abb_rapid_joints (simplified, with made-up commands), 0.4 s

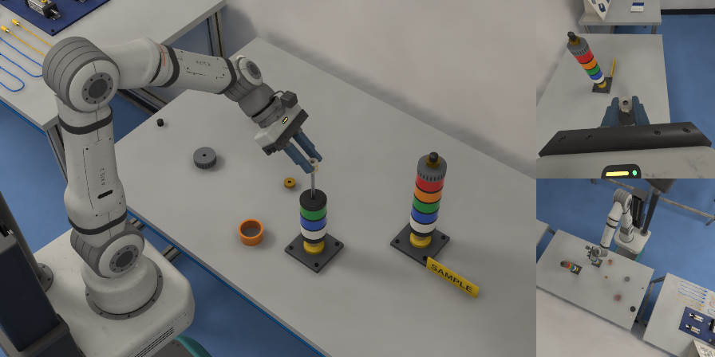R joints 1 2 127 -59 53 -68, 467 -157 1063, 19 -69 -70, -96 -27 0, 23. Torso joints 459. Base. Camera -240 -897 2194, 41 51 -75, 74 -67 -6
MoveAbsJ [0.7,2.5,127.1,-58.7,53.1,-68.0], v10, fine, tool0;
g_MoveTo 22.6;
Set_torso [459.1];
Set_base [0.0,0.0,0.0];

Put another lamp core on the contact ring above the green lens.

MoveAbsJ [0.7,9.2,131.7,-67.1,47.9,-55.0], v200, fine, tool0;
g_MoveTo 10.7;
Set_base [0.2,0.0,0.0];
